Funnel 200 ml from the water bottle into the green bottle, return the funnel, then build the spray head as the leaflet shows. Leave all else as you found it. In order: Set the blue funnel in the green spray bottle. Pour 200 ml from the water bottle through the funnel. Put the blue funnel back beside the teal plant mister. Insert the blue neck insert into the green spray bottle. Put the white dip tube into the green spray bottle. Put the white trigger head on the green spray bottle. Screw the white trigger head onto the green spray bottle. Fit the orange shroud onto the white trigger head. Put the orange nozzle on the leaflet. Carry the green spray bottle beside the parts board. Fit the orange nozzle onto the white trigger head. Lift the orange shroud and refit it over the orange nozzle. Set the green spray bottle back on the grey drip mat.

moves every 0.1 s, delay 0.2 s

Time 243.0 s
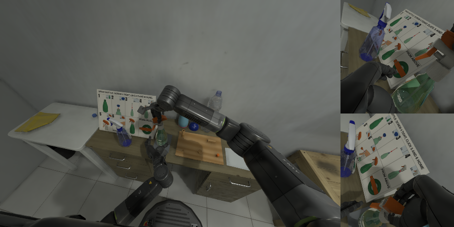C545 R484610352501600498449502586019t514527625i521562626m504561625r488558622l472558609e566583302 L483646341529537588595500469096t515512623i521394624m504394626r487393622l472396602e437634239 E507544

hold
hold
R501499500t502514497r500497498
hold
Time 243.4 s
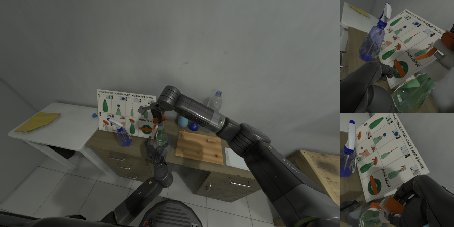C545 R484610352501600498449502586019t514527625i521562626m504561625r488558622l472558609e566583302 L483646341529537588595500469096t515512623i521394624m504394626r487393622l472396602e437634239 E507544

R501498500500499500500
R501498500500497500500
R500498500500496499500r500498499
R500499501497498498500
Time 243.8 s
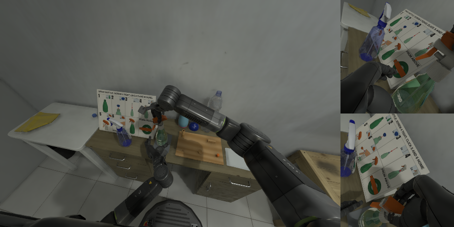C545 R484610352501600498447502585019t515528625i521563626m504561625r488558621l472558609e566583302 L483646341529537588595500469096t515512623i521394624m504394626r487393622l472396602e437634239 E507544

R499500501494499497500
R499500501495500498500
hold
hold
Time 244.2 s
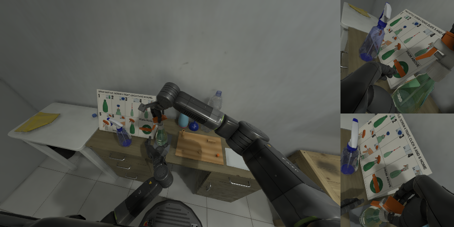C545 R484610352504600492446509583019t515528625i521563626m504561625r487558621l472558609e564581303 L483646341529537588595500469096t515512623i521394624m504394626r487393622l472396602e437634239 E507544

hold
R501499499499500499500
R501500500498500499500
R500501500497500499500
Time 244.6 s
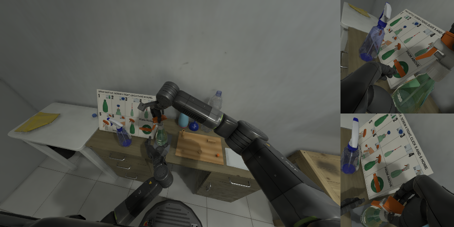C545 R484610352505600492446509583019t515528625i521563626m504561625r487558621l472558609e563581303 L483646341529537588595500469096t515512623i521394624m504394626r487393622l472396602e437634239 E507544

R500502500497500499500
R500502500497501500500
R501502500498501501500
R502502500498501502500
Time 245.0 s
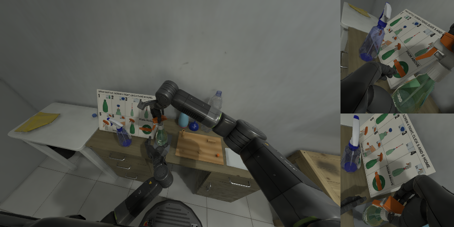C545 R484611352506599488446514583019t515528625i521563626m504561625r487558621l472558609e562580303 L483646341529537588595500469096t515512623i521394624m504394626r487393622l472396602e437634239 E507544

R502502500499501502500
R501503499499502502500
R500503499
R500503499500501501500
